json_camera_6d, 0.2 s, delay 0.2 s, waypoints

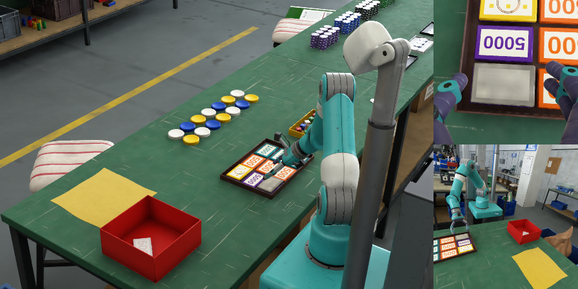R 181 83 1975, -58 48 65, 49 -44 76, 74, tips 0 -45 122, 10 44 123, -10 44 123. Camera 1973, 2 -86 -52
{"arm": {"position": [0.181, 0.083, 1.975], "rotation": [-0.652, -0.758, -0.018, 0.487, -0.437, 0.756], "gripper": 0.074, "thumb": [0.000, -0.045, 0.122], "index": [0.010, 0.044, 0.123], "middle": [-0.010, 0.044, 0.123]}}

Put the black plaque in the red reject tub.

{"arm": {"position": [0.179, 0.106, 1.989], "rotation": [-0.653, -0.757, -0.019, 0.487, -0.438, 0.755], "gripper": 0.074, "thumb": [0.000, -0.045, 0.122], "index": [0.010, 0.043, 0.123], "middle": [-0.010, 0.044, 0.123]}}
